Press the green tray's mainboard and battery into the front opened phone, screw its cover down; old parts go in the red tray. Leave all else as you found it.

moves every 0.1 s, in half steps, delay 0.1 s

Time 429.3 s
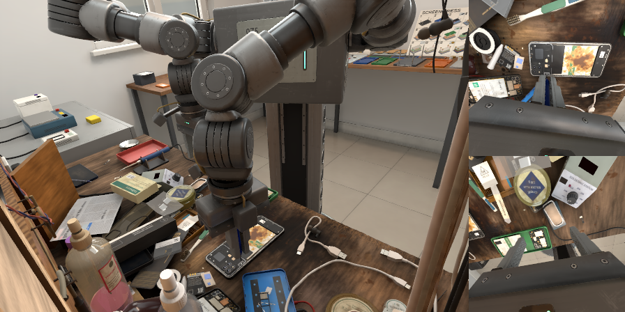C528 R471586409500600500432500573088e416493419 L492597340500600500585500552008e545497360

L500506500
L500504500
hold
hold
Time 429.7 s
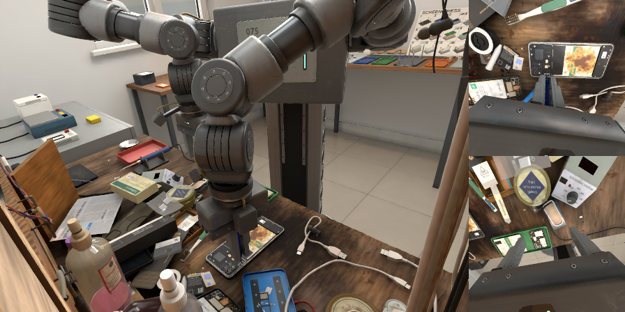C528 R471586409500600500432500573088e416493419 L492598340500600500585500552008e545498360

L500504500500494500500
L500504500500486500500
L501504501500478500500
L500506500501470501500
L500506500501436501500
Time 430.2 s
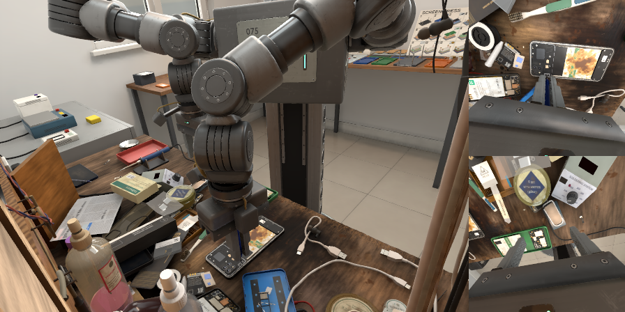C528 R471586409500600500432500573088e416493419 L492598340500600500580501559008e545499360

L500506500500398500500
L500506500500378500500
L500506500500374500500
L500506500501372501500
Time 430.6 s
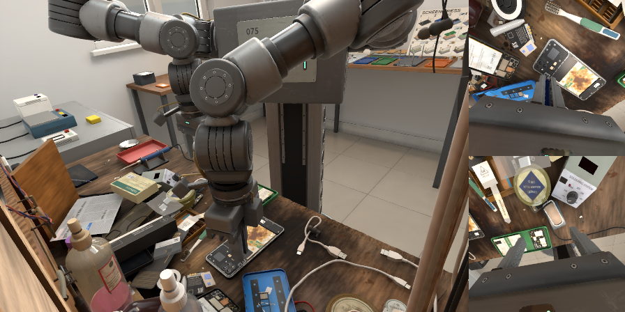C528 R471586409500600500432500573088e416493419 L492598340500600499532501595008e546503358

L500506500501374501500
L500506500500374500500e501524496
L500506500500372500500e497510500
L500506500500372500500e496504502
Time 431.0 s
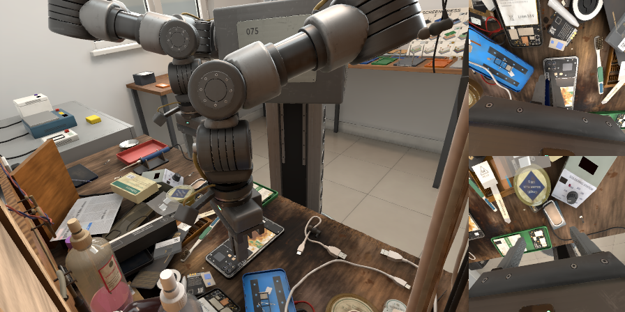C528 R471586409500600500432500573088e416493419 L492598340500600499446500584008e548509356

L500506500500372500500e496504502
L500506500500374500500e496502502
L500506500500374500500e500502500
L500506500500374500500e501508499
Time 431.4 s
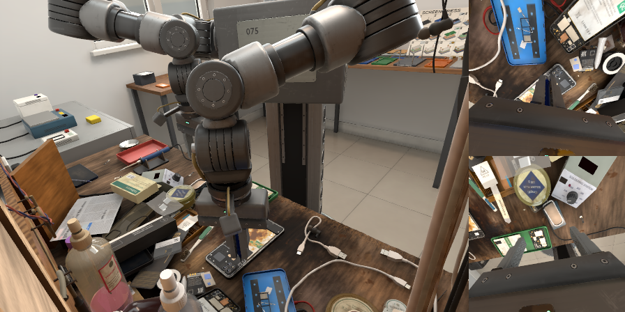C528 R471586409500600500432500573088e416493419 L492598340500600499401500511008e547509356

L500506500500374500500e501508499
L500506500501372501500e496502502
L500506500501372501500e501506499
L500506500500374500500e501506499
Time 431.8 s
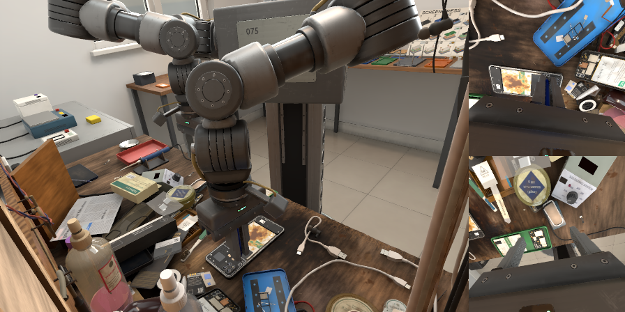C528 R471586409500600500432500573088e416493419 L492598341500600500429500429008e547509356

L500506500501374499500e500502500
L500506500501372499500e499498501
L500506500500372500500e500502500
L500506500500372500500e501504499
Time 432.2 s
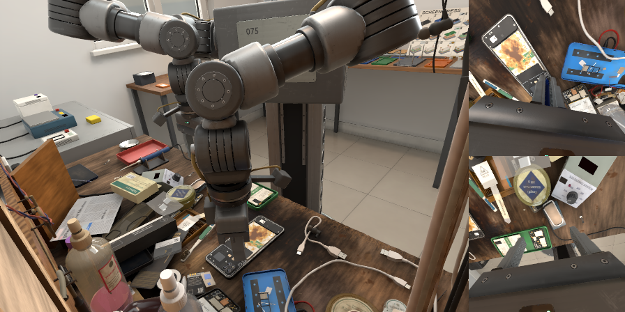C528 R471586409500600500432500573088e416493419 L492598340500600500510500401008e547509356

L501506499500382500500
L501506499500424500500
hold
L503506500500492500500
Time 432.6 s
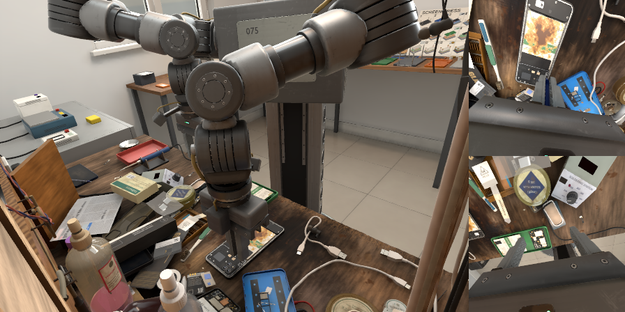C528 R471586409500600500432500573088e416493419 L492598340500600500576500435008e548511356

hold
hold
hold
hold
hold
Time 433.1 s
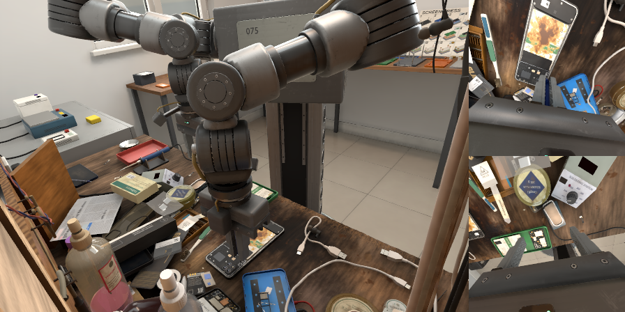C528 R471586409500600500432500573088e416493419 L492598340500600500578500438008e548511356

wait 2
L500502500
L500498500501508499500
L500496500501548499500e495480506
L500496500500590500500
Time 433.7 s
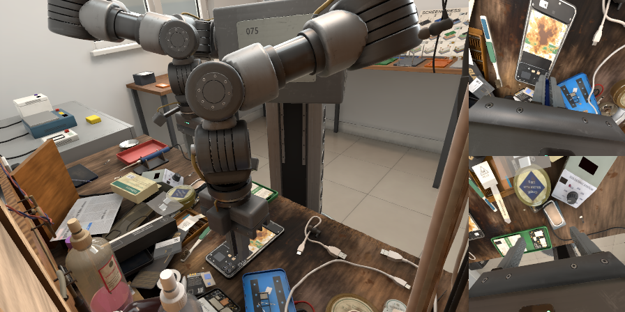C528 R471586409500600500432500573088e416493419 L492598340500600501575500434008e548511356

L501498501500612500500
L501498501500616500500e495468509
L500500500500618500500
L500500500500618500500
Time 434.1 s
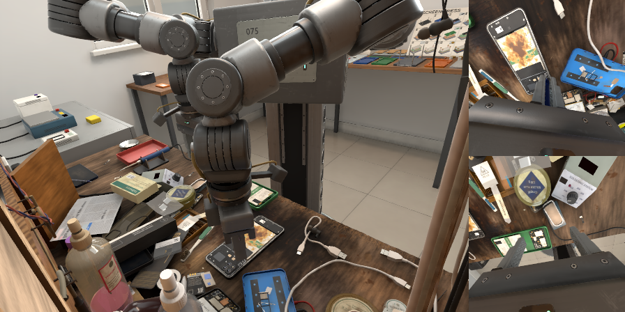C528 R471586409500600500432500573088e416493419 L492598340501600500495500400008e546503358

L500500500500620500500
L500498500500618500500
L500498500500618500500e500492503
L501500501500618500500e506502497
